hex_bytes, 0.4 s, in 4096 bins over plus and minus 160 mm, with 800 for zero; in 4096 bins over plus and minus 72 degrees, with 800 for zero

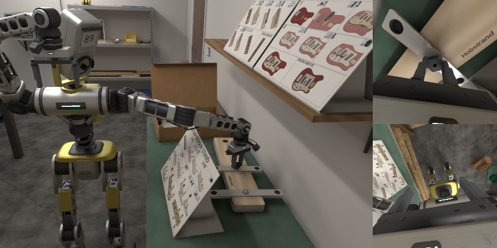R -425 271 871, 0 100 0, -99 0 -13, 110. L 271 712 1080, -1 100 1, -83 0 -55, 33. Base. Camera 783, 2 42 91, 100 -4 0

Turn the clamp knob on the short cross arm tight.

8008008008008008000008008008008047FFA64FFF800800800
